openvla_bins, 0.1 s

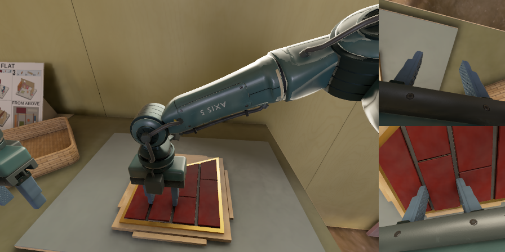R -63 175 390, 0 85 53, 100 5 -8, 48. L -332 145 319, 0 85 52, -100 -5 8, 63. Base. Camera 398, 0 -85 -52

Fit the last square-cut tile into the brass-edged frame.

128 128 128 128 129 128 92 128 128 128 128 128 128 145 128 128 128
